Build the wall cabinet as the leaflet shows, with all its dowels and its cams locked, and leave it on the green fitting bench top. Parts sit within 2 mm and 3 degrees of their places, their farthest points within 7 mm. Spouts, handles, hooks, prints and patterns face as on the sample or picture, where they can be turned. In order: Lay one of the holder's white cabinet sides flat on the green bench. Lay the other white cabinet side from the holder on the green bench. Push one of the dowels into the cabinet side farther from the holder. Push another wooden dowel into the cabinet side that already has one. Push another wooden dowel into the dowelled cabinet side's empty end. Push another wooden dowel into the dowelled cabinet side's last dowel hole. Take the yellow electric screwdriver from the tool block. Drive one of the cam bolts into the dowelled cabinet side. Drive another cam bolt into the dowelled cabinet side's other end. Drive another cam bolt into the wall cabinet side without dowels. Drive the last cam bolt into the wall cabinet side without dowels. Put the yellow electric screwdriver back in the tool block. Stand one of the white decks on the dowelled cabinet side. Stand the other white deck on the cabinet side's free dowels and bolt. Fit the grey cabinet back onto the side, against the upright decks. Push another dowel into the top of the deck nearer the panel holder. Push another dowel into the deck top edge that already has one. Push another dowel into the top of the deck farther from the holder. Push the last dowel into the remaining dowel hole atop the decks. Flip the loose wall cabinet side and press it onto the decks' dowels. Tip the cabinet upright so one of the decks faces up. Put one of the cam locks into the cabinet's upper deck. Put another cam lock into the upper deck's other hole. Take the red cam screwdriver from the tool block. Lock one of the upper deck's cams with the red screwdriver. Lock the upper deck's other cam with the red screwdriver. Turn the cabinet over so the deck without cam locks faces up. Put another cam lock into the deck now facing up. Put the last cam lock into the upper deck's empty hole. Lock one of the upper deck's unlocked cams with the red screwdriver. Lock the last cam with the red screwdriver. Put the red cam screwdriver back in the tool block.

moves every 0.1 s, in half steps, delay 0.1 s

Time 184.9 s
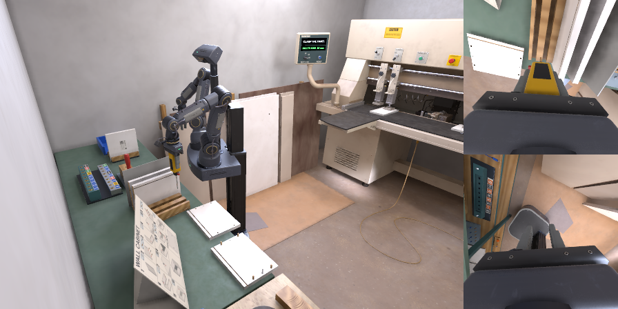C525 R403696787500600500548500588034e457586766 L427668575500600499431501572042e489587621

L528480612502484499500
L514482614503482501500
L494486612503482501500
L478490615502480499500
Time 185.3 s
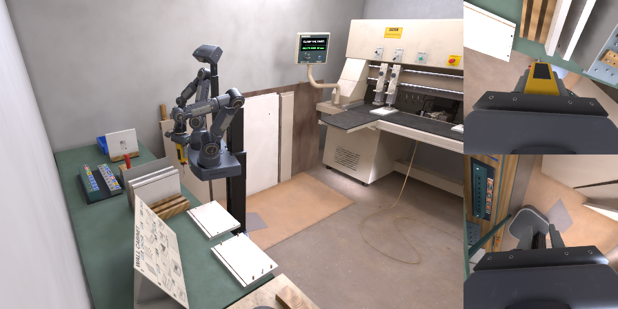C525 R403696787500600500548500588034e457586766 L432664597500600499422500563042e506592627

L458496611502480499500
L444500603503480501500
L429506594503480501500
L420510588503482501500
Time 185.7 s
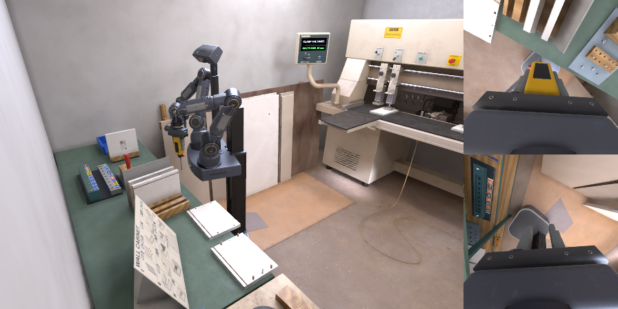C525 R403696788500600500547500588034e456586766 L423664618500600499414501551042e504592624

L412514578503482501500
L408516572503482501500
L404518565501482502500
L403522560501482502500
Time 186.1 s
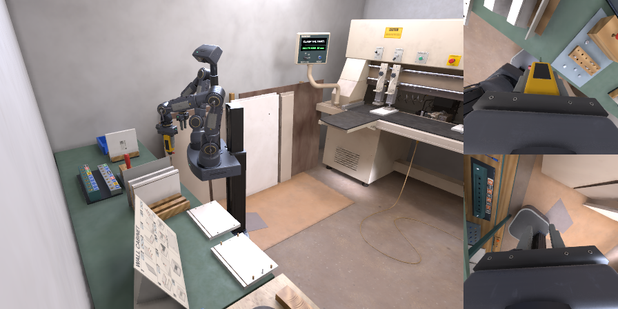C525 R403696787500600500547500588034e457586766 L405667633501600499408501539042e482587619

L400524555501482502500
L400526551501482502500
L404528546501482502500
L411530539503484501500
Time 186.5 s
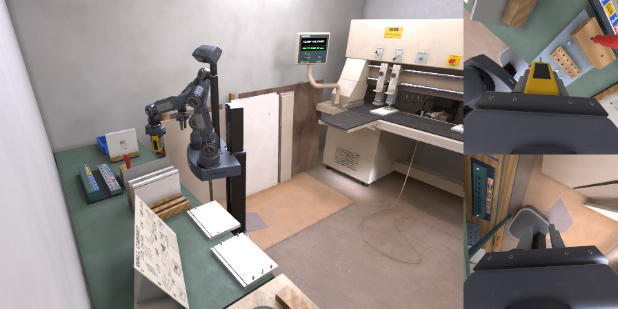C525 R403696787500600500547500588034e457586766 L384672644500600499404500526042e457587618

L435534529501488502500
L466532517500492500500
L486520508
hold
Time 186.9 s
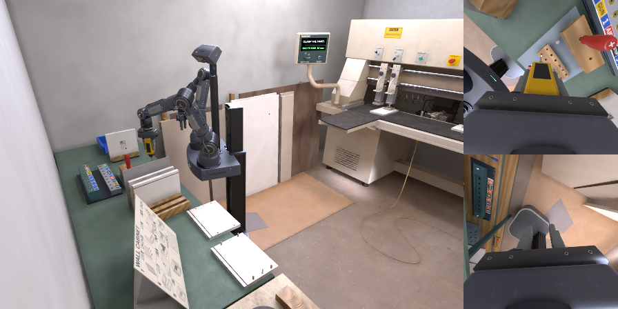C525 R403696788500600500547500588034e458586766 L372679648500600500402500519042e441590621

hold
hold
hold
hold
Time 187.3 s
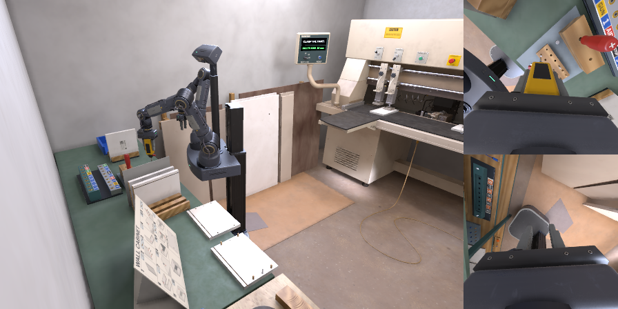C525 R403696787500600500547500588034e458586766 L372679648500600500402500518042e440590621

hold
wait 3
L503502505
hold
hold
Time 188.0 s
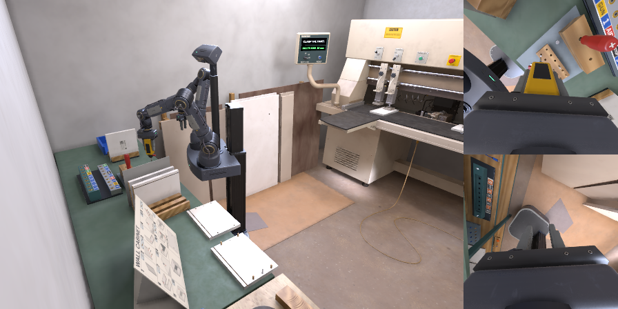C525 R403696787500600500547500588034e457586766 L372679648500600500402500518042e440590621

hold
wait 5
L499506503
L498512504
L498514504
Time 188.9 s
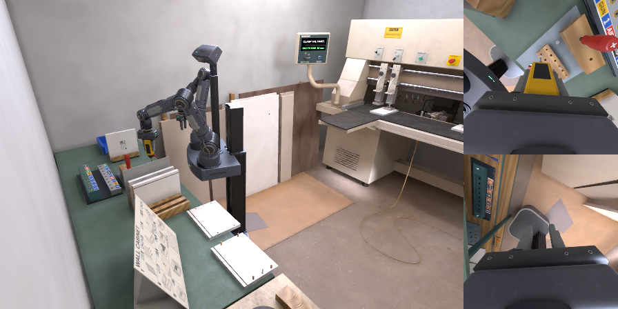C525 R403696787500600500547500588034e457586766 L372680648500600500402500519042e439590622

L499512503
L502510503
L502510503
L502508503
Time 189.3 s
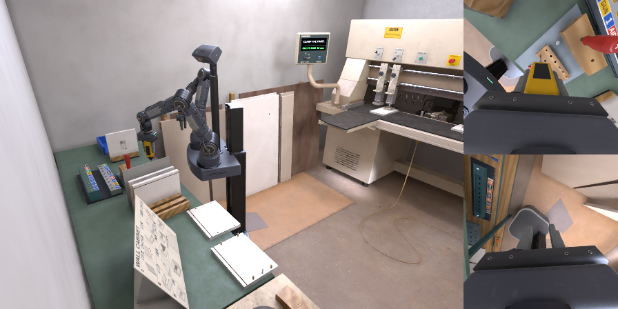C525 R403696787500600500547500588034e457586766 L371683648500600500402500519042e438591622

L502512503
hold
hold
hold
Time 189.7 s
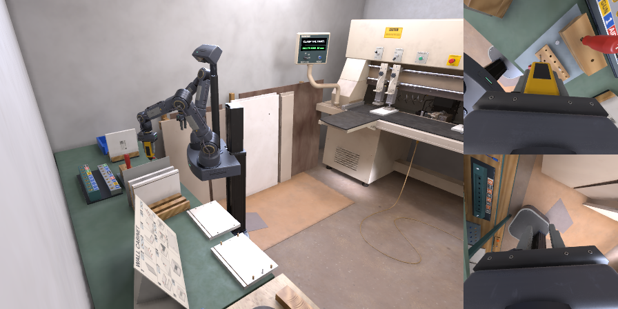C525 R403696787500600500547500588034e457586766 L371684648500600500402500518042e437591622

hold
hold
hold
hold
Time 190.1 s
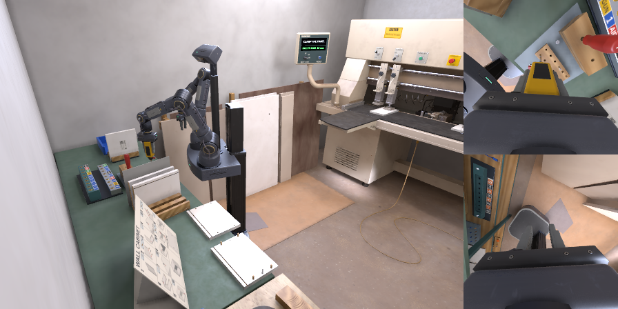C525 R403696788500600500547500588034e457586766 L371684649500600501402500518042e437591622

hold
hold
hold
hold
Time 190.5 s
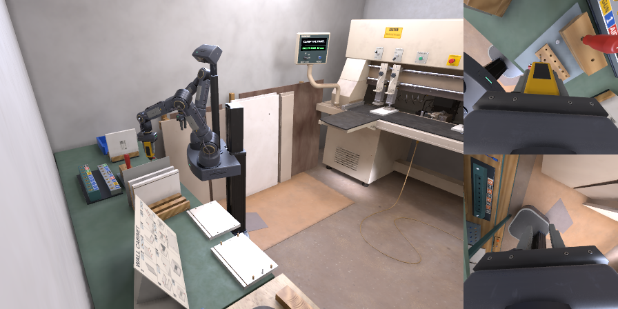C525 R403696787500600500547500588034e457586766 L371684649500600501402500518042e437591621

hold
hold
hold
hold
